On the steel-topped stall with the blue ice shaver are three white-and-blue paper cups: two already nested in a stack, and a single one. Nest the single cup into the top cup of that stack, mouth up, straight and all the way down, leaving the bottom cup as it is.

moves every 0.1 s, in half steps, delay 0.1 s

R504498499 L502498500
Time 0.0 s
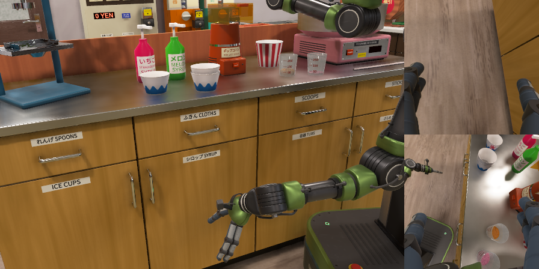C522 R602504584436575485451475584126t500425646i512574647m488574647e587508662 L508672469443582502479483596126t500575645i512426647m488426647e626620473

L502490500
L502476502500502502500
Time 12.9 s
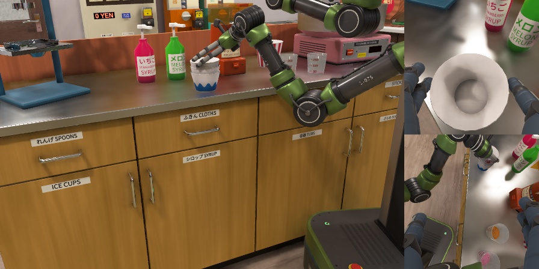C522 R602504584436575485451475584126t500425646i512574647m488574647e587507662 L503557575424560524536508593115t500564647i512427647m488436649e586588516

Lt500505499i500504500
Lm500497499
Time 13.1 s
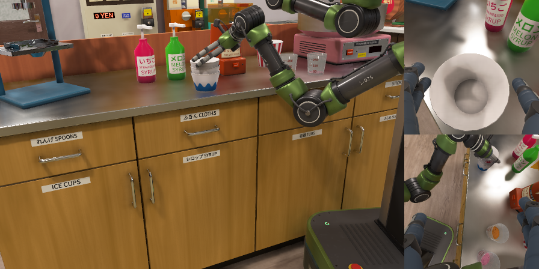C522 R602504584436575485451475584126t500425646i512574647m488574647e587507662 L503557575424560524536508593122t500569646i512427647m488433648e586588516

L506496497
L510490496
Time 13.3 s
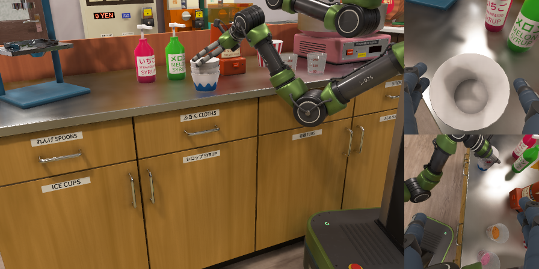C522 R602504584436575485451475584126t500425646i512574647m488574647e587507662 L503557575424560524536508593123t500571646i512430647m488431647e586588516

L517478493
L525464492
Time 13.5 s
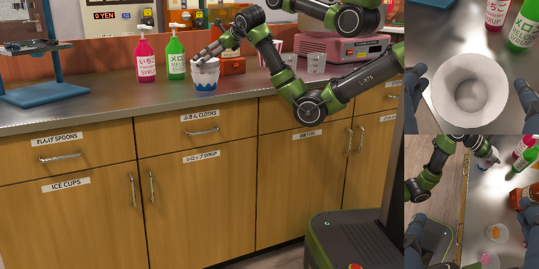C522 R601504584436575485451475584126t500425646i512574647m488574647e587507662 L503556574424560524536508593123t500571646i512430647m488430647e586588516

L536448488
L550436483
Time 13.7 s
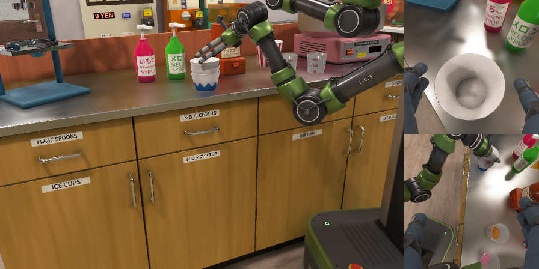C522 R601504584436575485451475584126t500425646i512574647m488574647e587507662 L506552573424560525536508593123t500571646i512430647m488430647e586587517

L561430479
L569430476
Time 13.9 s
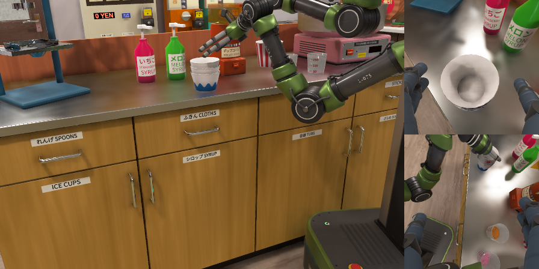C522 R602504584436575485451475584126t500425646i512574647m488574647e587507662 L511545572424560525536508593123t500571646i512430647m488430647e585585519

L567434476
L557444480
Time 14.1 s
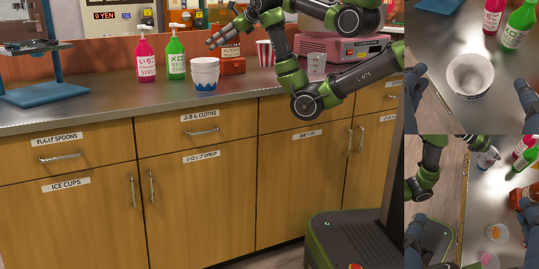C522 R602504584436575485451475584126t500425646i512574647m488574647e587507662 L516541570424560525536508593123t500571646i512430647m488430647e585584519

L544458484
L531470489
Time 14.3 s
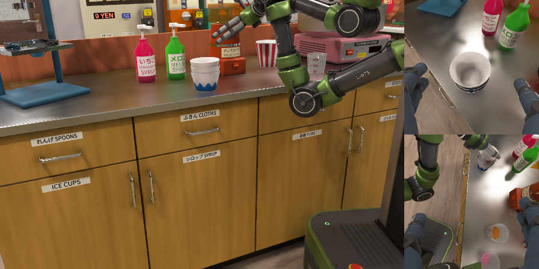C522 R602504584436575485451475584126t500425646i512574647m488574647e587507662 L521536569424560525536508593123t500571646i512430647m488430647e584582521

L519482493
hold
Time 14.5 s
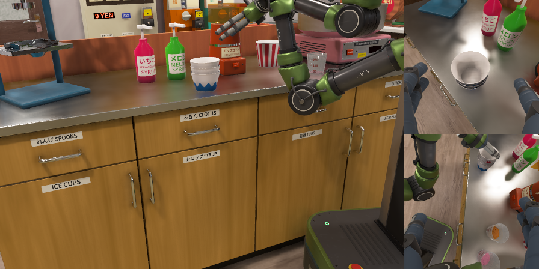C522 R602504584436575485451475584126t500425646i512574647m488574647e587507662 L524534568424560525536508593123t500571646i512430647m488430647e583580522

L506496497
hold
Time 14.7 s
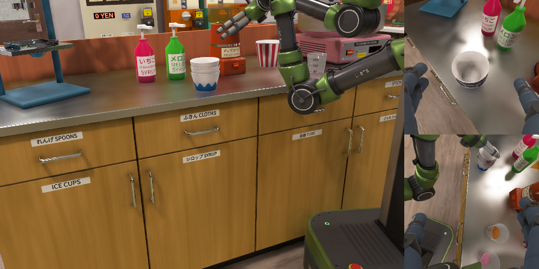C522 R602504584436575485451475584126t500425646i512574647m488574647e587507662 L524533568424560525536508593123t500571646i512430647m488430647e583580522

hold
L502498498
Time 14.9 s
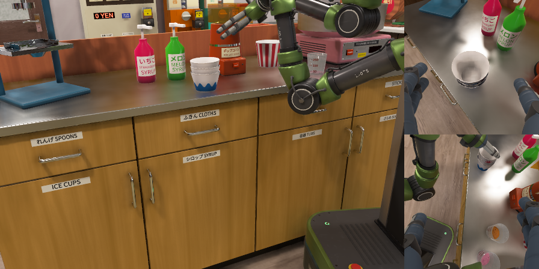C522 R602504584436575485451475584126t500425646i512574647m488574647e587507662 L524533568424560524536508593123t500571646i512430647m488430647e583580522

hold
hold
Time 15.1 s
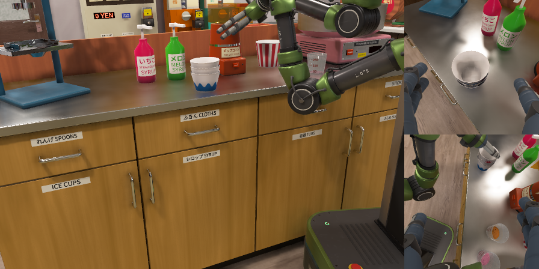C522 R602504584436575485451475584126t500425646i512574647m488574647e587507662 L524533568424560524536508593123t500571646i512430647m488430647e583580522

hold
hold
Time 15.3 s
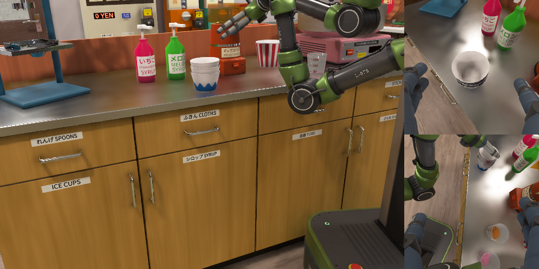C522 R602504584436575485451475584126t500425646i512574647m488574647e587507662 L524533568424560524536508593123t500571646i512430647m488430647e583580522

done
